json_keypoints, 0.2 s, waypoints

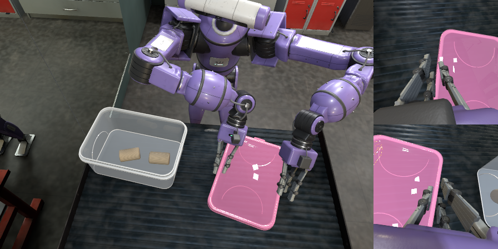R 608 20 43, 59 -20 -78, -28 -96 3, 16. L 680 236 45, 60 -15 -78, 2 -98 20, 17. Camera 1069 -71 932, -58 -5 -81, -9 100 0
{"right": {"points": [537.8, 43.4, 136.8, 613.5, 37.3, 42.1, 603.2, 2.3, 43.2]}, "left": {"points": [607.5, 253.9, 139.5, 679.8, 217.7, 49.0, 679.3, 253.5, 41.6]}}

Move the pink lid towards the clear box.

{"right": {"points": [538.1, 47.1, 134.6, 613.9, 42.2, 40.2, 604.4, 10.0, 40.2]}, "left": {"points": [605.8, 248.3, 135.8, 676.9, 209.9, 45.5, 676.4, 243.3, 37.4]}}
